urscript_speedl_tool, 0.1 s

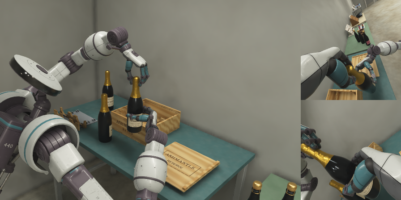R -48 654 1401, -79 -1 61, 61 0 79, 85, tips 21 3 154, 30 109 155, 6 109 155. L -54 483 1408, 0 100 0, -94 0 34, 24, tips 22 -35 153, 30 -83 155, 6 -76 153. Base. Camera 930, 2 38 92, 100 -4 0

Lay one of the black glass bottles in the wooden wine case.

speedl(in_tool([0.000, 0.003, 0.009, 0.00, 0.00, 0.00]), a=5) # right
rq_move(71) # right
set_thumb([0.010, 0.003, 0.000]) # right
set_index([0.000, -0.008, -0.010]) # right
set_middle([0.000, -0.036, 0.000]) # right
speedl(in_tool([0.000, 0.000, 0.000, 0.00, 0.00, 0.00]), a=5) # left
rq_move(236) # left
set_thumb([0.000, 0.000, 0.000]) # left
set_index([0.000, 0.000, 0.000]) # left
set_middle([0.000, 0.000, 0.000]) # left
set_base([0.000, 0.000, 0.00])
